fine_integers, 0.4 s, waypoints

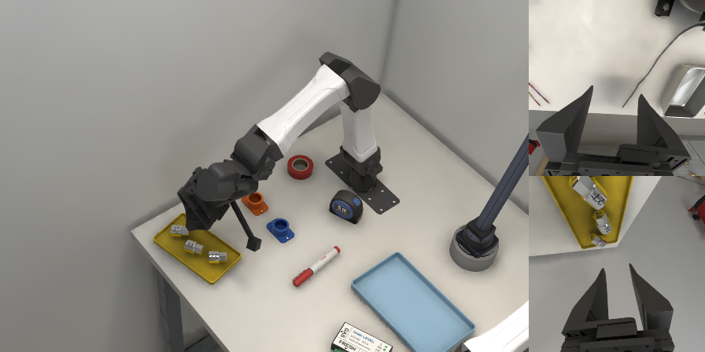R 489 -362 114, 43 -58 -69, 87 47 15, 40. L 398 299 125, 0 4 -100, 9 100 4, 75. Camera 1090 588 1591, -41 -50 -76, -79 61 3
48852,-36190,11404,12729,19889,-3589,4000,39838,29945,12520,1361,31364,635,7500

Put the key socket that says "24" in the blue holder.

47954,-36293,11055,12333,20471,-4038,4000,39840,29940,12522,1363,31363,635,7500
